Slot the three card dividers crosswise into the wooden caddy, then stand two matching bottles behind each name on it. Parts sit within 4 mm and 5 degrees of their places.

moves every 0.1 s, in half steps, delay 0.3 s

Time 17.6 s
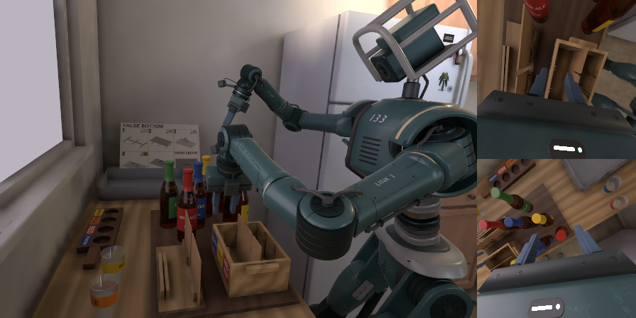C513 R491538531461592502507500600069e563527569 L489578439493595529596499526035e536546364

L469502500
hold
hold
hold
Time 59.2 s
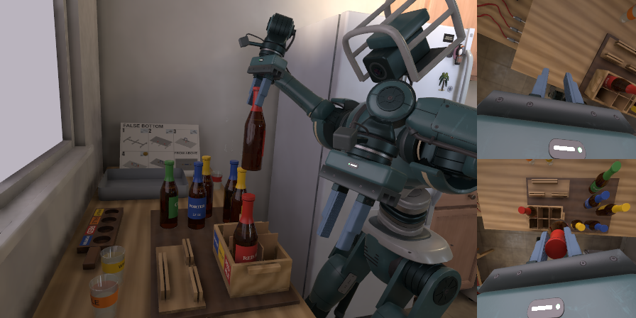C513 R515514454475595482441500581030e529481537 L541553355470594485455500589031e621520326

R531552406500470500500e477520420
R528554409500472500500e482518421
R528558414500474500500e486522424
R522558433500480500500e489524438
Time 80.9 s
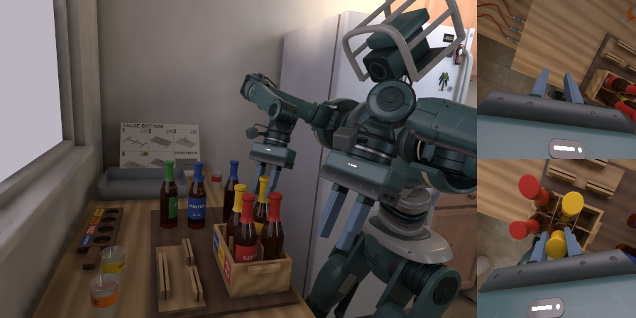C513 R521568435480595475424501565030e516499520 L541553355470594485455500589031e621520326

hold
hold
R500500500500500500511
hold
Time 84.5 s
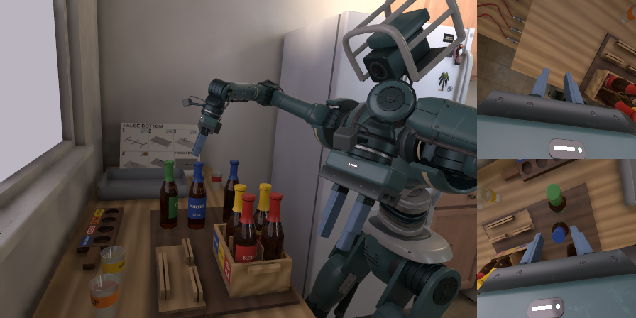C513 R470554494467594494483500598054e530503560 L541553355470594485455500589031e621520326

R498574501498500501489
R500568500
R500552500
R500528500
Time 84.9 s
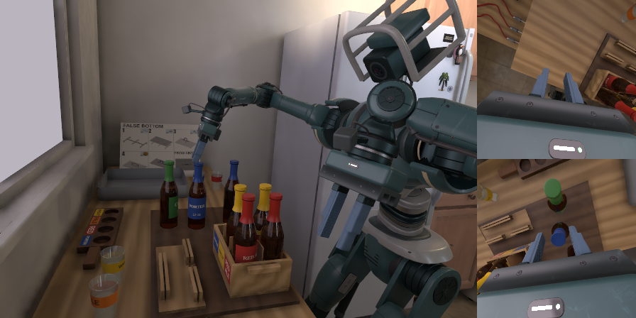C513 R470566493467594494483500598042e529507560 L541553355470594485455500589031e621520326

hold
hold
R500500500500500500460
R500500500500500500460
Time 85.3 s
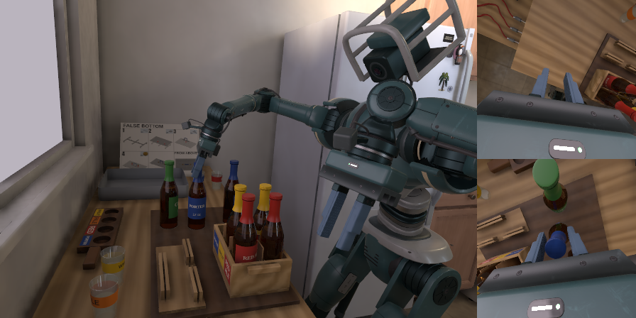C513 R470573493467594494482500598042e528510560 L541553355470594485455500589031e621520326

R500500500500500500460
R500500500500500500467
hold
hold
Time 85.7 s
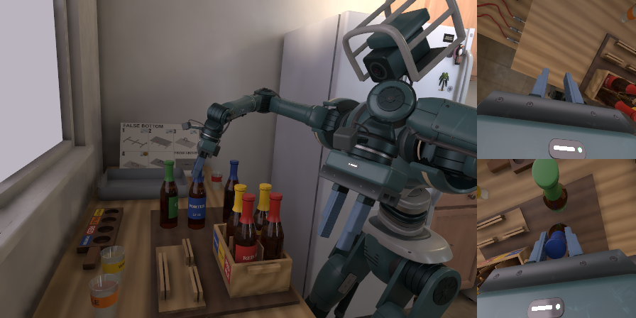C513 R470573493467594494482500598030e528510560 L541553355470594485455500589031e621520326

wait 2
R500478500
R501452497e503478496
R504414491500498500500e507464496
R513392482500496500500e508458494
R524388468499490503500e504458487
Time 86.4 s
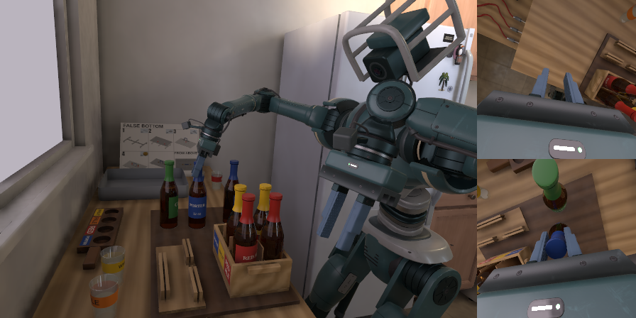C513 R470569494467594494483500598030e528508560 L541553355470594485455500589031e621520326

R532396452499486503500e501458479
R541410439500482500500e496460471
R548420426500478500500e493460463
R555440418500476500500e490464458
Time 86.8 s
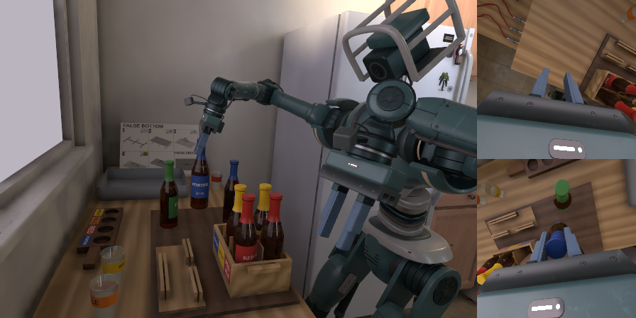C513 R474548487467594492477500597030e529500557 L541553355470594485455500589031e621520326

R560456411498474501500e488468454
R563474407498472501500e487474448
R565486406500472500500e485478445
R565500406500472500500e484482438
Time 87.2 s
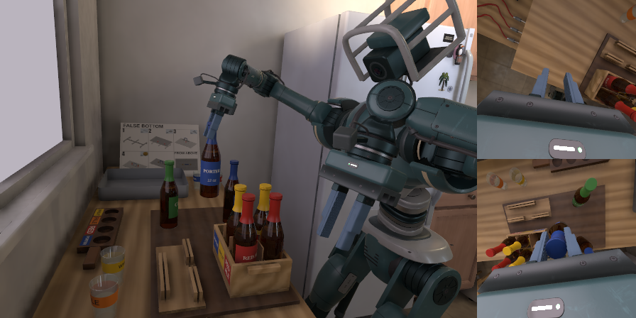C513 R486534468470594486458500591030e527492548 L541553355470594485455500589031e621520326

R561510413500474500500
R542524441500482500500
R521532471500492500500
R505524493
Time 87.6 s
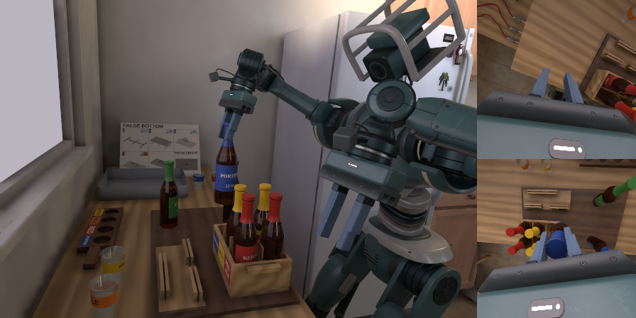C513 R497535451473594481443500582030e524488536 L541553355470594485455500589031e621520326

R502508499500498500500
hold
R501496502500500500500
hold
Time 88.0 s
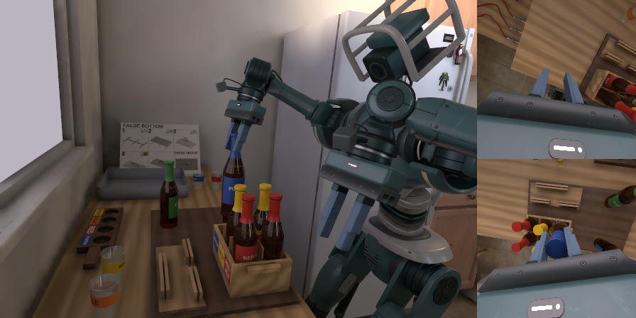C513 R500540447473594479440500580030e522490534 L541553355470594485455500589031e621520326

hold
hold
hold
R501510502
R500524504501500497500
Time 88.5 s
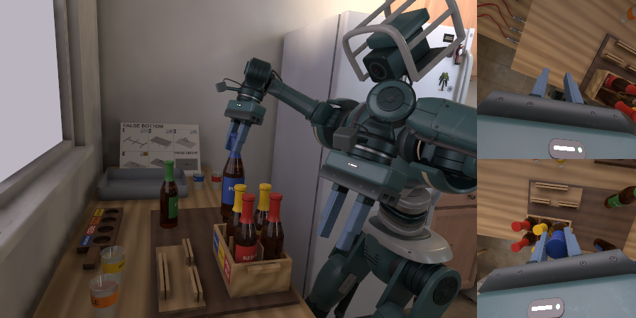C513 R500540447474594479440500580030e522490534 L541553355470594485455500589031e621520326

R500538504
R501542502
R503548501
R501552502
R501560502
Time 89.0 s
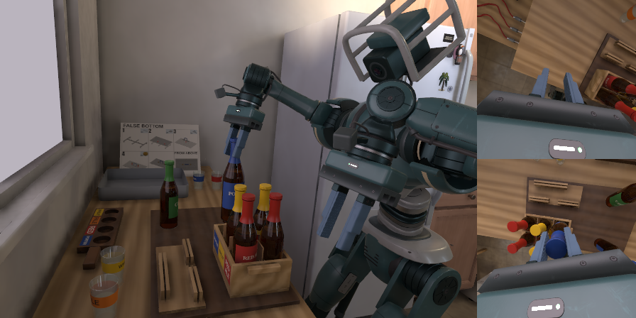C513 R500546448475595480440501580030e521493534 L541553355470594485455500589031e621520326

R500568500e490522494
R500564500
R500552500
R503536501
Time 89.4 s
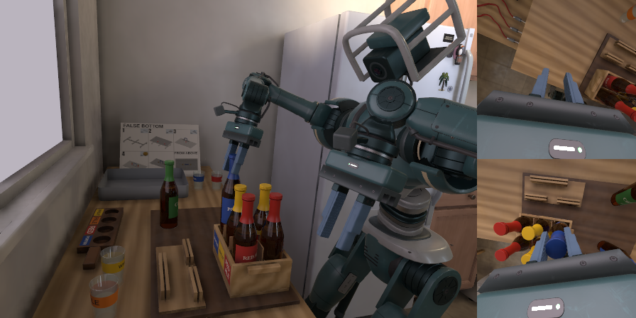C513 R500561448474594480440501580030e518498534 L541553355470594485455500589031e621520326

R503522501
R503508501
hold
hold
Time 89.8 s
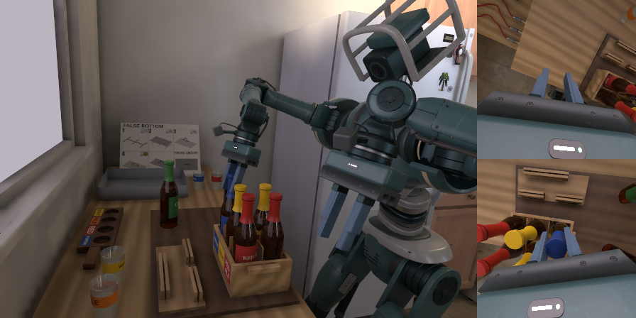C513 R500569448475595479439501580030e517502533 L541553355470594485455500589031e621520326

hold
R500498500500502500511
hold
hold
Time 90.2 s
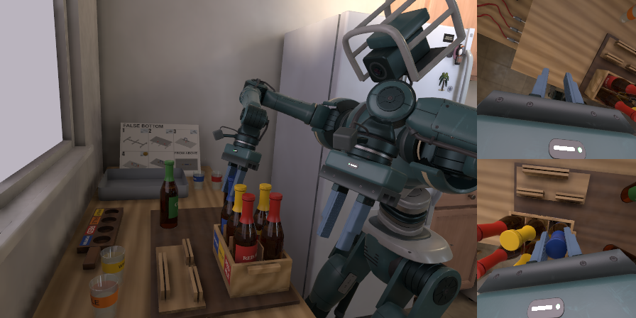C513 R500570448475595480440501580030e517502533 L541553355470594485455500589031e621520326

hold
R500492500
R500472500
R500442500500500500507
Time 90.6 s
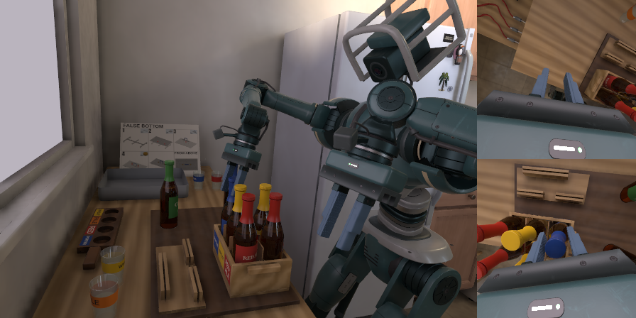C513 R500570448474595480440501580041e517502533 L541553355470594485455500589031e621520326

R501418502
R499414521500504500507e521460523
R498434553500514500500
R498462584502522499500
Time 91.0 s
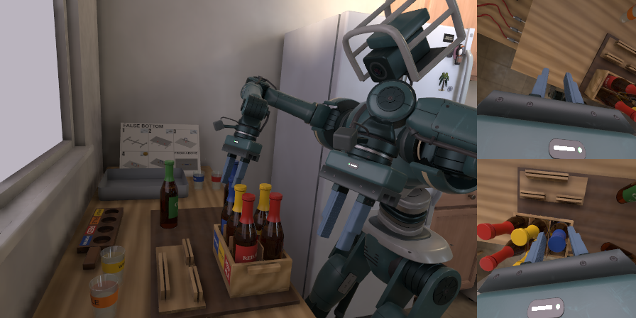C513 R500557448474595480440501580050e519498534 L541553355470594485455500589031e621520326

R498490602502528499500
R497506609502530499500
R497510609502530499500
R497510609501530497503e548522581
